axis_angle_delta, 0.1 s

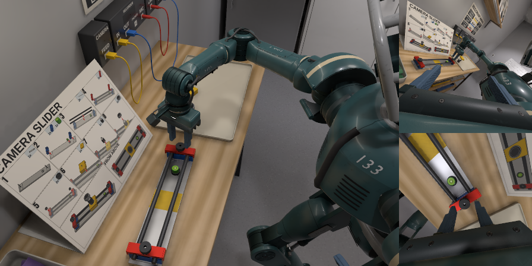R 436 -275 83, 1 0 -100, 74 -67 0, 43. L 308 243 307, 19 -97 -13, -88 -22 42, 110. Base. Camera 482 395 792, -11 -69 -71, -99 15 0

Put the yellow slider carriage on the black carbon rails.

right position: -0.4 -2.2 1.5; rotation: 0.24 -0.24 -0.94 7.4; gripper: 7.2
left position: 0.0 0.0 0.0
base: 0.0 0.0 0.0
